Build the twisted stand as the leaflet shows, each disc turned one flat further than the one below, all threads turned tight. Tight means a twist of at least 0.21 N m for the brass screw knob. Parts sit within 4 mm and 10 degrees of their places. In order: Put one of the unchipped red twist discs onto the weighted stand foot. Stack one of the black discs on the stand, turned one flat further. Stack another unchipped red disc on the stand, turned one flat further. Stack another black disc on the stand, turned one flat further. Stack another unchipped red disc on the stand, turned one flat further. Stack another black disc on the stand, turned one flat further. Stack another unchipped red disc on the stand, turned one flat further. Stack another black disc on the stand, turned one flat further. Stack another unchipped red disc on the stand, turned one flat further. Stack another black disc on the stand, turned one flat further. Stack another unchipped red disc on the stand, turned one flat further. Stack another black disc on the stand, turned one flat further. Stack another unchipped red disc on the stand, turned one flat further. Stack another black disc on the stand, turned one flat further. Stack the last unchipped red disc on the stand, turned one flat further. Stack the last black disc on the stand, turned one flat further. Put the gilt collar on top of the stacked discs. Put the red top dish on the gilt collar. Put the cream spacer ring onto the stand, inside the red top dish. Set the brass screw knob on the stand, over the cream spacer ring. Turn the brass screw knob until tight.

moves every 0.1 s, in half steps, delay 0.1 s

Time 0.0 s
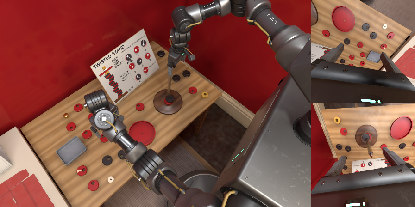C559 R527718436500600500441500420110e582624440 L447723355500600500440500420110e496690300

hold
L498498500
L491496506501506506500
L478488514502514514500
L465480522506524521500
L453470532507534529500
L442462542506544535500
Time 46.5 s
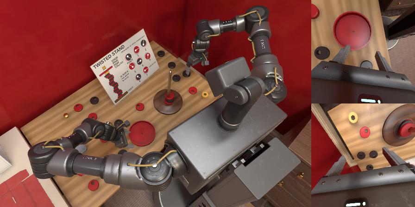C559 R560757466500600500418500443110e615665461 L462780356543589514529501404076e406682300

L461526450495510509500
L480524477
L493520493
L498516498
L500508498
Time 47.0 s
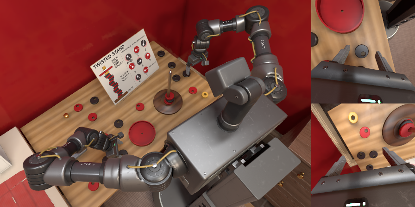C559 R560757466500600500418500443110e615665461 L455785347540591509523500403076e406684297

hold
hold
hold
L500508500500502500500
L500520500
L500536498500504500500
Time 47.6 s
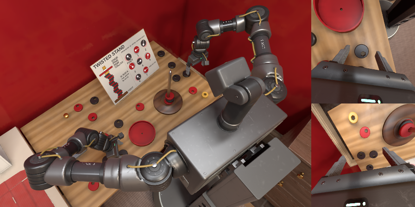C559 R560757466500600500418500443110e615665461 L455787347540591509522500403076e406685297

L500548498e506526521
L500548498e506524521
L500542500
L500530500
L500518500
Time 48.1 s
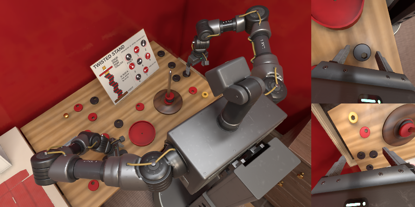C559 R560757466500600500418500443110e615665461 L455798347540591508521500402076e407691302

L500508500
hold
hold
L500500500500502500460
L500500500500502500460
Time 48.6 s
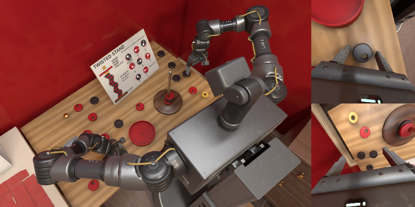C559 R560757466500600500418500443110e615665461 L455800347540591508521500402073e407692302

L500500500500500500460
L502500500500500500460
L502500500500500500490
L500500500500500500490
L498498500500500500490
L496490499
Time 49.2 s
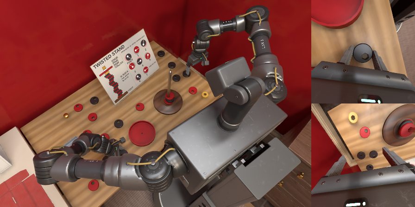C559 R560757466500600500418500443110e615665461 L455800347540591508520500402054e407692302

L494478499
L490462504500498500500
L492446512
L507430529500494500500
L525418550500490500500
